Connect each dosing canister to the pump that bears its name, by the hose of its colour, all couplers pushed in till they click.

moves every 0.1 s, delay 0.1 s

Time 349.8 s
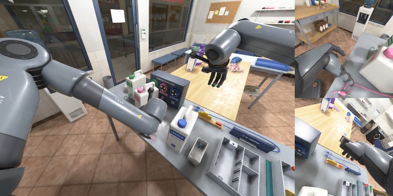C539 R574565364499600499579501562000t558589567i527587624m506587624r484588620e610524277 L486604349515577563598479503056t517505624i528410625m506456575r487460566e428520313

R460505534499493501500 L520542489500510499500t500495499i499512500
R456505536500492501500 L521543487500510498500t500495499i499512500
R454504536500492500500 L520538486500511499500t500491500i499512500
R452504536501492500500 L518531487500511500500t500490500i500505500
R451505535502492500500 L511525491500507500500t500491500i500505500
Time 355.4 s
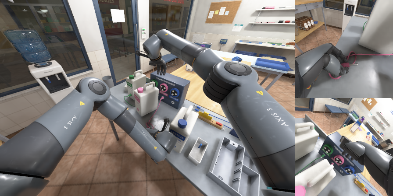C539 R514572408500600500554500584000t558590567i527587624m506587624r484588620e551532313 L507642346525577559597483481005t517469623i525440625m506456575r487460567e453547320

Lt501494499i500507498m500500499r500500499
Lt501488497i499512496m500500497r500500497
Lt502485496i499515494
L500498500m500500497r500500497
L500495500t502486496m500500497r500500497
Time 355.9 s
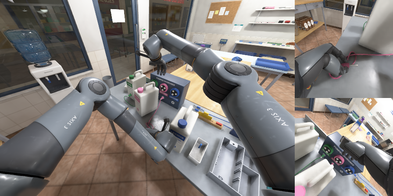C539 R514572408500600500554500584000t558590567i527587624m506587624r484588620e551532313 L507642346525577559597483481002t516468623i524442625m506456572r487460564e453547320

L500492500m500500497r500500497
L499490499m500500497r500500497
L497487499
L495482499m500500497r500500497
L493476498
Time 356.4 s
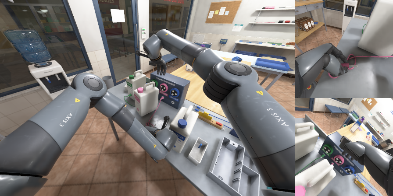C539 R514572408500600500554500584000t558589567i527587624m506587624r484588620e551532312 L506637346526577559597483481002t514467623i524443624m506456568r487460560e451544320

L491471497t504486496m500500497r500499498
L489468497
L489467496
L492478497m500499499r500499499
L497492499
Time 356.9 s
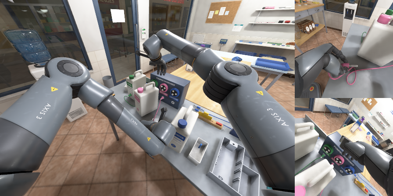C539 R514572408500600500554500584000t558589567i527587624m506587624r484588620e551532313 L500620344526577559597483481002t514467623i524443624m506456564r487459557e442531318

hold
hold
hold
hold
R499508499t499500500 L493501503500502500500t504484495i499516494r500499500
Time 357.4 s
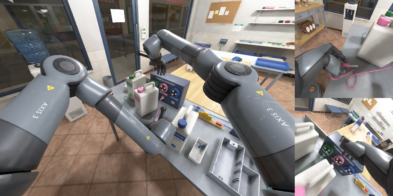C539 R514572408500600500554500584000t558590567i527587624m506587624r484588620e551532312 L500620345525577559597483481002t514467623i524443624m506455564r487458557e442531318

R500517499 L486501509500504501500t505482494i499518493
R500526499 L479502514500506501500t505481494i499518492
R500532499 L473503517500507501500
R499536498t501500500 L470503519500509501500i499518492
R499538497 L469503520500509501500
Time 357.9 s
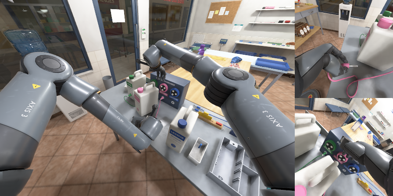C539 R514585408500600500554500584000t557590567i527587624m506587624r484589620e553536313 L490621351530577556594484471002t514467623i524443624m506455564r486457557e433528317

R499534497 L469504520500509501500
R498528497 L470506521500510501500
R497521497 L473508523500510501500
R497515498 L475511525500509501500
R499508499500499500500 L476513526500509501500
